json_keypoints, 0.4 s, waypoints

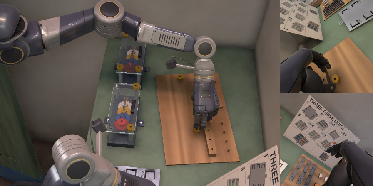R 491 -240 305, 0 0 -100, 100 0 0, 96, tips 15 -12 123, 21 106 124, 4 106 125, -13 107 122, -28 104 102. L 647 183 72, -1 0 -100, -17 99 0, 33, tips 15 -23 124, 24 -71 126, 6 -71 125, -10 -40 66, -21 -39 60. Base. Camera 523 -634 1166, -5 64 -77, 100 9 1
{"right": {"points": [491.5, -240.7, 425.0, 433.3, -240.4, 305.1, 549.3, -240.5, 304.9], "thumb": [14.9, -12.0, 123.1], "index": [21.1, 105.6, 124.2], "middle": [3.9, 106.3, 125.3], "ring": [-12.5, 106.7, 121.6], "little": [-28.2, 104.4, 102.2]}, "left": {"points": [648.0, 183.3, 191.8, 642.7, 209.5, 71.8, 651.6, 156.9, 71.8], "thumb": [15.4, -22.8, 124.5], "index": [24.1, -71.4, 125.7], "middle": [6.3, -71.0, 125.4], "ring": [-10.3, -40.2, 66.2], "little": [-21.1, -39.3, 59.7]}, "base": [0.0, 0.0, 0.000]}

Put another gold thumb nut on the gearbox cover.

{"right": {"points": [491.4, -240.3, 425.1, 433.4, -240.1, 305.1, 549.4, -240.2, 305.1]}, "left": {"points": [654.4, 180.3, 166.8, 649.3, 206.4, 46.8, 659.7, 154.2, 46.8], "thumb": [15.5, -22.8, 124.4], "index": [24.2, -71.4, 125.7], "middle": [6.2, -71.1, 125.4], "ring": [-10.4, -40.3, 65.9], "little": [-21.3, -39.2, 59.4]}, "base": [0.0, -0.1, 0.000]}
